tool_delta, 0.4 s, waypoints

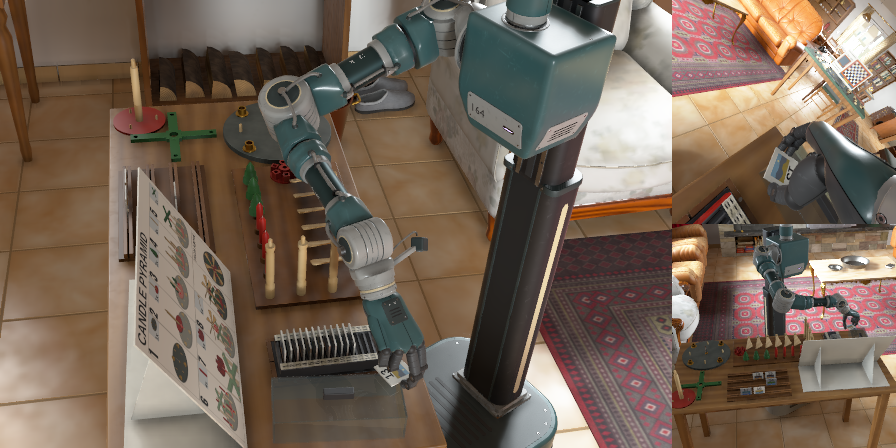R 157 1082 965, -1 100 -5, 55 -3 -84, 46, tips 15 16 124, 24 77 125, 6 77 125, -10 42 57, -22 41 52. Base. Camera 1155, 3 63 78, 100 -5 0

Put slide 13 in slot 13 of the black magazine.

R500505501497496561485t500508499i500496500m500496499r500500500l501499501 B500500500
